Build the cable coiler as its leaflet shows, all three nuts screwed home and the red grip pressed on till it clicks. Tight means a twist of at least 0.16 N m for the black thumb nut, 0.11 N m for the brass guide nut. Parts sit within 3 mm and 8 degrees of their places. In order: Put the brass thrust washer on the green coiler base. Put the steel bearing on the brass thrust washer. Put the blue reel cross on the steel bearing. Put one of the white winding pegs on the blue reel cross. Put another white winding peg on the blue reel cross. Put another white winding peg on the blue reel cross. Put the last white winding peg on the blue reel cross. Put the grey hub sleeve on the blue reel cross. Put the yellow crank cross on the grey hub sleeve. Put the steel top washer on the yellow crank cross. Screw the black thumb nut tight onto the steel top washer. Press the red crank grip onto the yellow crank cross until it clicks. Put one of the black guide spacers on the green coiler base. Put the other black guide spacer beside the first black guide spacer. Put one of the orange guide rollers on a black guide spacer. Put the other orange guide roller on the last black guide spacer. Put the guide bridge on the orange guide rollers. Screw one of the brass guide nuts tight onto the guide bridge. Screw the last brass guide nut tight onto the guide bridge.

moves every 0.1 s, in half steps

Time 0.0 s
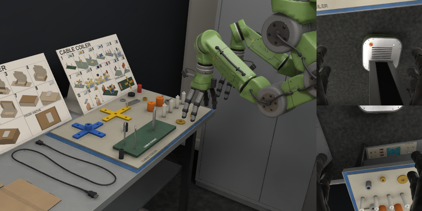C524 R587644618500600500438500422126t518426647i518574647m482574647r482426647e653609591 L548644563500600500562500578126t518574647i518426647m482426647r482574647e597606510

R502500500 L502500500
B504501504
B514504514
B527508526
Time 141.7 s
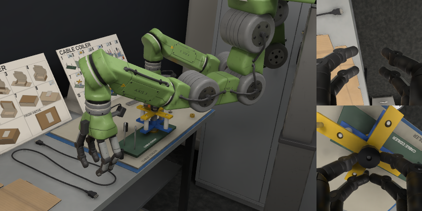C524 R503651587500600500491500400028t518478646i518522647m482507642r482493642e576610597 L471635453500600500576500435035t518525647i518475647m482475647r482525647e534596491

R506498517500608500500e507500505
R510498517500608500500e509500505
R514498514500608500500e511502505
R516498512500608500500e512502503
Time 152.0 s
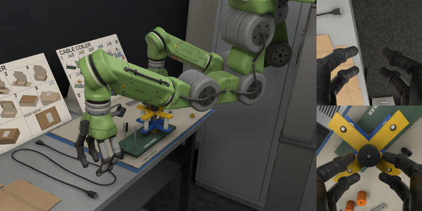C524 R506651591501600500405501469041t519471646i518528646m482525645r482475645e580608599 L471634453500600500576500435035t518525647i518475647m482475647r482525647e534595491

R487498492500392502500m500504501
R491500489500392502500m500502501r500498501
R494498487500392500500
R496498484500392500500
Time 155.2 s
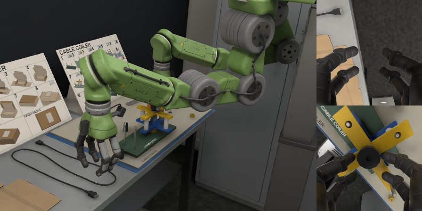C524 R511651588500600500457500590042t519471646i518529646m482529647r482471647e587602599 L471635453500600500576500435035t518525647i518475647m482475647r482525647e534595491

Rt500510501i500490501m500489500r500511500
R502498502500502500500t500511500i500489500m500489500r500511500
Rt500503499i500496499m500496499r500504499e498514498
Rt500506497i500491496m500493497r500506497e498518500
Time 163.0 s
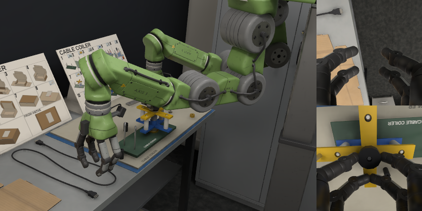C524 R504652589500600500441500419029t519478646i518523646m482506641r482495641e578609598 L471635452500600500576500435035t518525647i518475647m482475647r482525647e534596491

R507498509500558500500
R509498509500558500500
R509498509500558500500e502504502
R509498507500558500500e502504502
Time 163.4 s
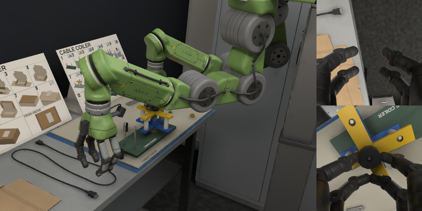C524 R505652590500600500412500452029t519478646i518523646m482506641r482495641e579611598 L471635452500600500576500435035t518525647i518475647m482475647r482525647e534596491

R511498507500558500500e504502502
R511498507500558500500e504500502
R511498505500558500500e506498501
R512498503500558500500t500518493i501473489m500491496r500509495e506498501
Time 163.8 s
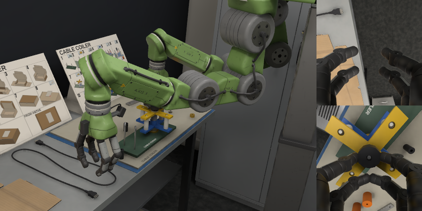C524 R507652591500600500400500494028t518478646i518522646m482506641r482495641e581612599 L471635453500600500576500435035t518525647i518475647m482475647r482525647e534596491

R512498501500558500500t500520492i501470487m500489494r500511494e504504502
R512498499500558500500e504506500
R510498499500558500500e506506499
R510498497498558500500
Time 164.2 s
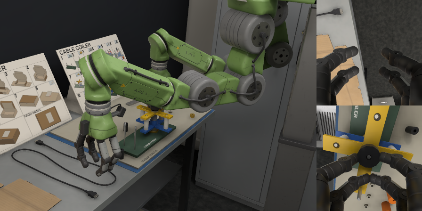C524 R509652591500600500407500537027t517478646i518521646m482506641r482495641e582613599 L471635453500600500576500435035t518525647i518475647m482475647r482525647e534596491

R510498497500554500500
R506498497500536500500
hold
hold
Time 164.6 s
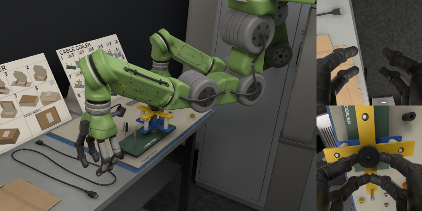C524 R510652590500600500419500559028t517478646i518521646m482506641r482495641e583614599 L471635453500600500576500435035t518525647i518475647m482475647r482525647e534596491

Rt501516495i500478492m500491496r500509496
Rt500505499i500492498m500497499r500503499
Rt500499500i500501500m500501500r500499500
Ri500501500m500501500r500499500
Rt501499500i500502500m500502500r500498500
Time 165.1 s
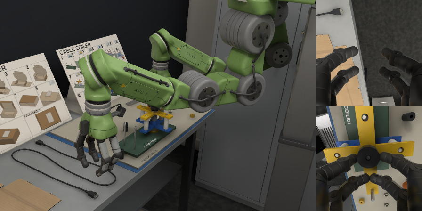C524 R510652590500600500419500559032t516476647i518524647m482508641r482493642e582614599 L471635452500600500576500435035t518525647i518475647m482475647r482525647e534596491

R504498502t500498500i500502500m500502500r500498500
R504488502t501495499i500505499m500508501r500492501
R500474504t501491500i500508500m500517504r500482504
R496458515500502500500t501494500i500506500m500518504r500481504
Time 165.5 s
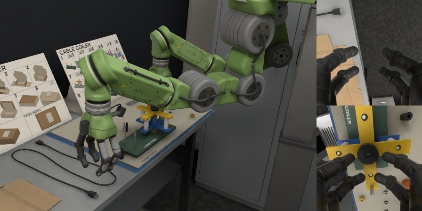C524 R510648591500600500420500560045t518469646i518530646m482519644r482481644e582612599 L471635453500600500576500435035t518525647i518475647m482475647r482525647e534596491

R490448531500504500500t501499500i500503500m500514503r500485503
R478464567500510500500m500508501
R466492601500514500500m500505501r500496501e467482526
R462514617500514500500e466494532
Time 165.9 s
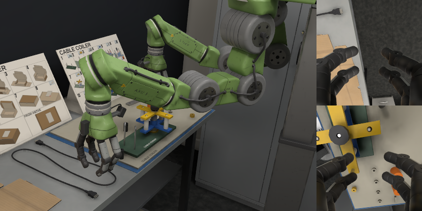C524 R504643607500600499425501566046t518469646i518531646m482530646r482470646e577606602 L471634452500600500576501435035t518525647i518475647m482475647r482525647e534596491

R464526619500514502500r500498500
R470530618502514502500r500499500
R474530620502514502500
R477528622502514502500
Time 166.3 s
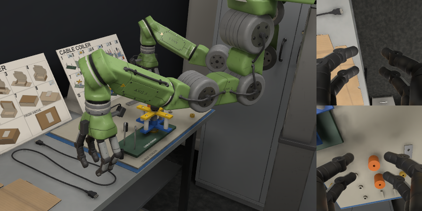C524 R497649633501600499432501574046t518469646i518531646m482531646r482469646e569608612 L471635453500600500576500435035t518525647i518475647m482475647r482525647e534596491

R479526621502514502500
R483526623502512502500
R485526625502512504500
R491526624502512504500
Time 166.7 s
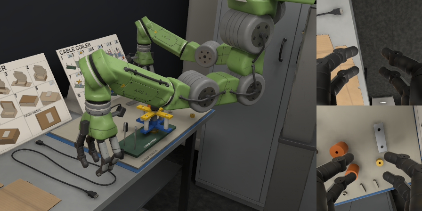C524 R492655660501600499440501580046t518469646i518531646m482531646r482469646e560607624 L471635453500600500576500435035t518525647i518475647m482475647r482525647e534596491

R495524624502510502500
R499522625500510502500
R505524622502510504500
R509528604502508504500
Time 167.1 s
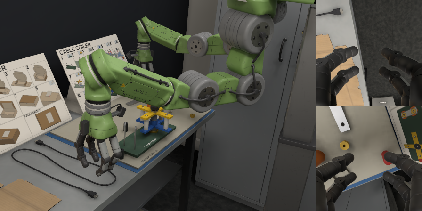C524 R492661687501600499446501584046t518469646i518531646m482531646r482469646e554602639 L471635453500600500576500435035t518525647i518475647m482475647r482525647e534596491

R508532582502506504500
R507526554502504504500
R506518530502504502500
R503510512
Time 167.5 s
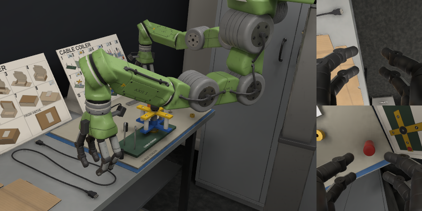C524 R493666698501600499449501586046t518469646i518531646m482531646r482469646e552597648 L471634453500600500576500435035t518525647i518475647m482475647r482525647e534596491

R500502502502500502500
hold
hold
hold
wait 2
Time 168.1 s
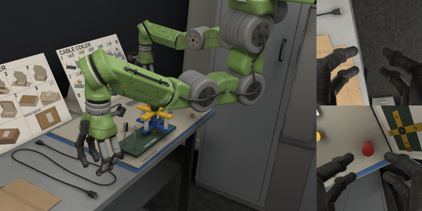C524 R493667698500600500449500586046t518469646i518531646m482531646r482469646e552598648 L471634453500600500576500435035t518525647i518475647m482475647r482525647e534596491

hold
hold
R502508498t500504500i500496500m500495500r500505500
R500520496
R500528498t500504500i500495500m500495500r500505500
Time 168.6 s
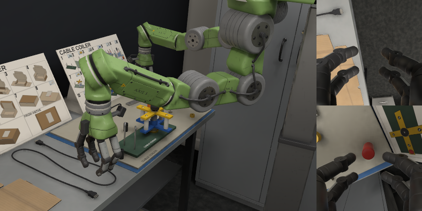C524 R493670697500600500449500586039t518473646i518528646m482527646r482473646e552598648 L471634453500600500576500435035t518525647i518475647m482475647r482525647e534596491

R502530500t500501500
R504526500t500508498i500488497m500488497r500512497
R502516500t500501500i500498500m500497500r500503500
Rt500508498i500489497m500489497r500511497
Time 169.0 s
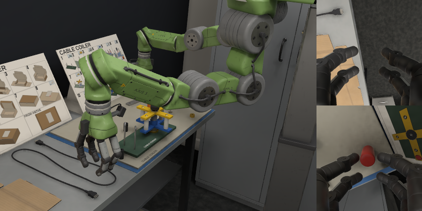C524 R493675697500600500449500586028t518477645i518521645m482520645r482480645e551598648 L471634453500600500576500435035t518525647i518475647m482475647r482525647e534596491

Rt500497502i500505502m500506502r500494502
Rt500497501
hold
Rt500502500i500498500m500497500r500503500
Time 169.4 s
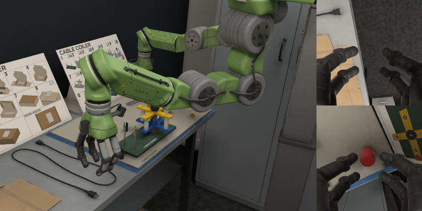C524 R493675697500600500449500586033t518475646i518524647m482524647r482476647e551598648 L471634453500600500576500435035t518525647i518475647m482475647r482525647e534596491

Rt500509500i500490500m500490500r500510500
Rt500511500i500488500m500487500r500513500
Rt500510500i500490500m500495500r500505500
Rt500499500i500499500m500495500r500505500
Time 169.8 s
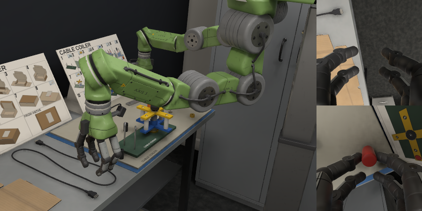C524 R493675697500600500449500586017t518484647i518517648m482514647r482486647e551598648 L471634453500600500576500435035t518525647i518475647m482475647r482525647e534596491

Rt500508496i500487494m500489495r500511495
Rt500516492i500475487m500478488r500522488
Rt500523489i500468482m500472483r500528483
Ri500469484m500478487r500522487
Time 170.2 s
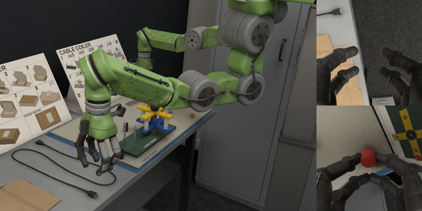C524 R493675697500600500449500586014t518484646i518514646m482505643r482495643e551598648 L471634453500600500576500435035t518525647i518475647m482475647r482525647e534596491

Rt500523489
hold
hold
R504494498e496486502 L502494500e500492500
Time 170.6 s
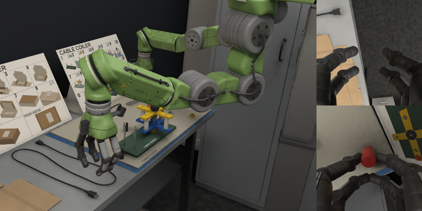C524 R493675697500600500449500586014t518484646i518515646m482505643r482495643e551598648 L471634453500600500576500435035t518525647i518475647m482475647r482525647e534596491

R504482500e496474502 L502482500e500478500
R502464500e496460502 L502464500e498464500
R504452500e498452500 L504452500e498456500
R504444498e498450500 L504446500e498450500
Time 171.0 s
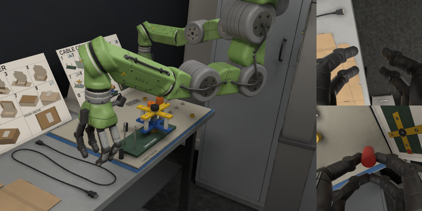C524 R493667697500600500449500586014t518484646i518515646m482505643r482495643e551591648 L471626453500600500576500435035t518525647i518475647m482475647r482525647e534588491

R504448498e498452500 L504450500e498452500
R504456498e496452502 L502458500e498458500
R504470500e496460502 L502470502e498470500
Re496478502 Le498486500
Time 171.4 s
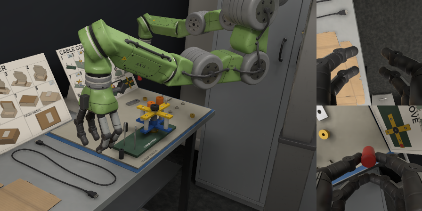C524 R493658697500600500449500586014t518484646i518515646m482505643r482495643e551581648 L471618453500600500576500435035t518525647i518475647m482475647r482525647e534579491

hold
L502498500
hold
hold
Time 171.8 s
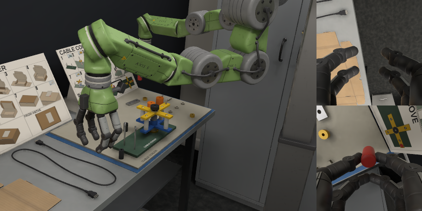C524 R493659697500600500449500586014t518484646i518515646m482505643r482495643e551581648 L471618453500600500576500435035t518525647i518475647m482475647r482525647e534579491

R503496490500498500500
R504494479500496500500
R504492463500494500500
R504488447500492500500
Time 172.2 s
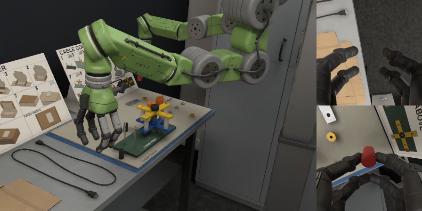C524 R493657692500600500445500584014t518485646i518515646m482505643r482495643e553585645 L471618453500600500576500435035t518525647i518475647m482475647r482525647e534579491

R505486427500488500500
R507482408500484500500
R511480396500480500500
R517480389498478498500
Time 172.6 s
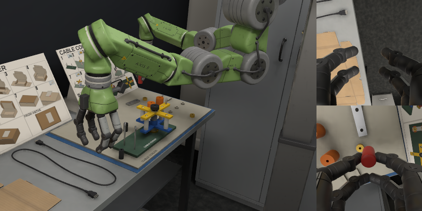C524 R494654671499600501435499576014t518485646i518515646m482505643r482495643e559595632 L471618453500600500576500435035t518525647i518475647m482475647r482525647e534579491

R523478388498478498500
R529478390498478498500
R535478391498478498500
R539478392498478498500
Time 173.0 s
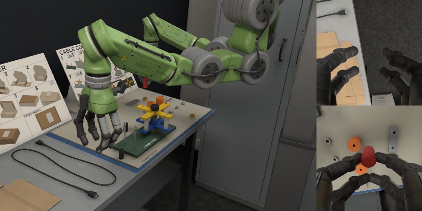C524 R500649647499600501423499564014t518485646i518515646m482505643r482495643e570601618 L471618453500600500576500435035t518525647i518475647m482475647r482525647e534579491

R546478396498476498500
R554476399498476498500
R561476404500476498500
R564478410500476496500
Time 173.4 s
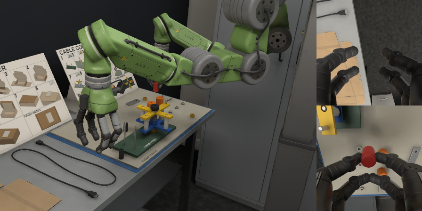C524 R512643625499600501413498549014t518485646i518515646m482505643r482495643e583603608 L471618452500600500576500435035t518525647i518475647m482475647r482525647e534579491

R559480422498478496500
R551484439498482498500
R538490461498488498500
R525494477498492498500
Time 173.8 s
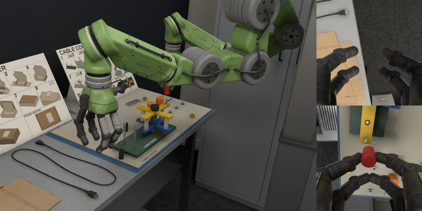C524 R522640613499600501408499539014t518485646i518515646m482505643r482495643e594602603 L471618452500600500576500435035t518525647i518475647m482475647r482525647e534579491

R513498490e510486497 Le500502500
hold
hold
hold
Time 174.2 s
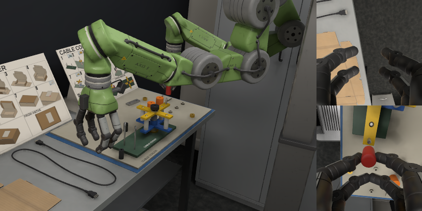C524 R522640612500600500407500538014t518485646i518515646m482505643r482495643e596600603 L471618453500600500576500435035t518525647i518475647m482475647r482525647e534579491

hold
hold
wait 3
R497504488
R491508477
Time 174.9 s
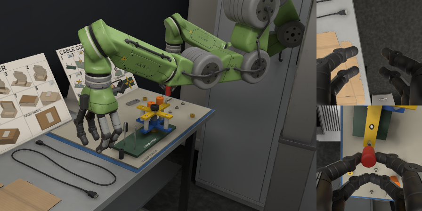C524 R522641610500600500407500538014t518485646i518515646m482505643r482495643e596601603 L471618453500600500576500435035t518525647i518475647m482475647r482525647e534579491

R494510483500500500500
R500510496
R502510502500500500500
R502510502
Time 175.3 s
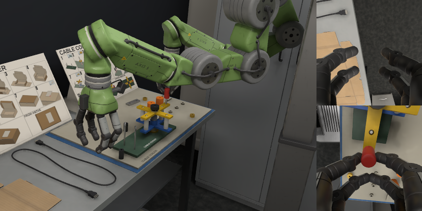C524 R521643609500600500407500538014t518485646i518515646m482505643r482495643e595602602 L471618453500600500576500435035t518525647i518475647m482475647r482525647e534579491

R502510502
R502510502
R502514502
R500516502
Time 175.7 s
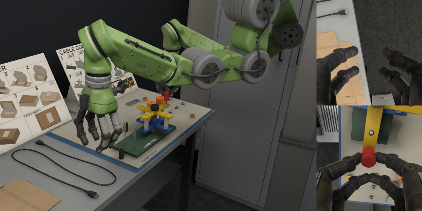C524 R521646609500600500407500538014t518485646i518515646m482505643r482495643e595604602 L471618453500600500576500435035t518525647i518475647m482475647r482525647e534579491

R500520502
R502522502
R504518502
R504512502
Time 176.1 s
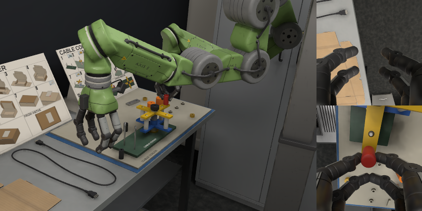C524 R521650609500600500407500538014t518485646i518515646m482505643r482495643e595606602 L471618453500600500576500435035t518525647i518475647m482475647r482525647e534579491

R502508500
R502508500
R502508500
R502510500
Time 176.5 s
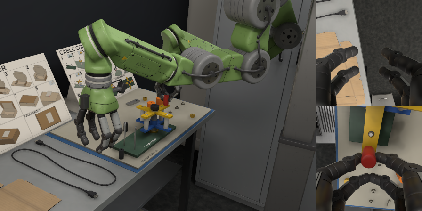C524 R521651609500600500407500538014t518485646i518515646m482505643r482495643e595606602 L471618453500600500576500435035t518525647i518475647m482475647r482525647e534579491

hold
hold
R504502500
R504496498i500470485
R502490498
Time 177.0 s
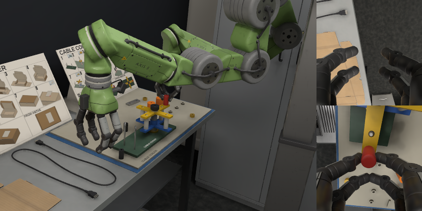C524 R521651609500600500407500538014t518485646i518515646m482505643r482495643e595606602 L471618453500600500576500435035t518525647i518475647m482475647r482525647e534579491

R502486500
R504488502
R504490502
R502494502
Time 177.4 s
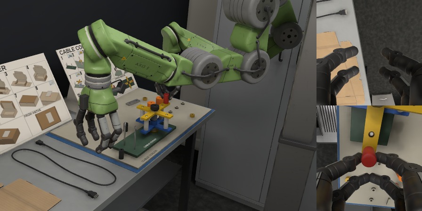C524 R521649609500600500407500538014t518485646i518515646m482505643r482495643e595605602 L471618452500600500576500435035t518525647i518475647m482475647r482525647e534579491

hold
hold
hold
hold
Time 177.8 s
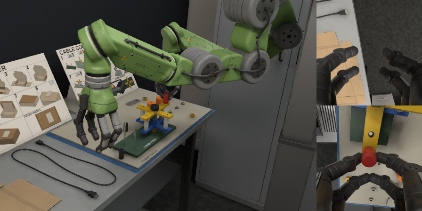C524 R520649609500600500407500538014t518485646i518515646m482505643r482495643e595605602 L471618453500600500576500435035t518525647i518475647m482475647r482525647e534579491

R504502502t500520490i500472486m500481489r500520489
R504506502t500509496i500487495m500491496r500509496
Rt500499500i500500501m500500501r500500501
Rt500499500i500501500m500501500r500499500
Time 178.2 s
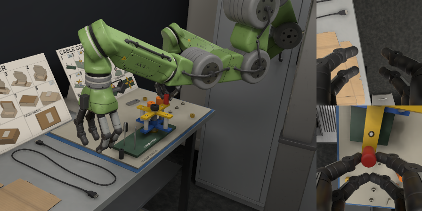C524 R521650609500600500407500538017t518483646i518516647m482507644r482494644e595606602 L471618453500600500576500435035t518525647i518475647m482475647r482525647e534579491

Rt500499500i500502500m500501500r500499500
R502498500t500499499i500502499m500502499r500498499
R502484500t500497499i500503499m500503499r500497499
R500468500500496500500t500491500i500508499m500513501r500487501
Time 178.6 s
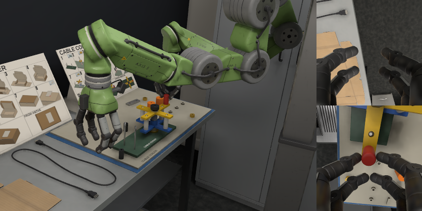C524 R520647609500600500407500537023t518480645i518519646m482509643r482491643e595605602 L471618453500600500576500435035t518525647i518475647m482475647r482525647e534579491

R496456497500488500500i500507500m500514503r500486503
R491450489500474500500t500496501i500505501m500512503r500487503
R477460477500448500500m500507502
R464478466500426498500m500504501r500496501
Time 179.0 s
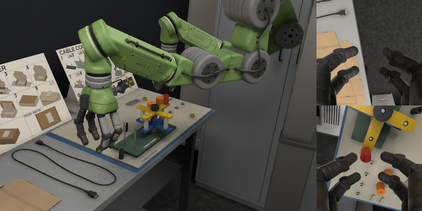C524 R516638605500600500400500508035t518475646i518526647m482523646r482477646e591599602 L471618453500600500576500435035t518525647i518475647m482475647r482525647e534579491

R459492463500418500500
R459500461498416500500
R461504458498414500500
R462506456500414502500m500501500
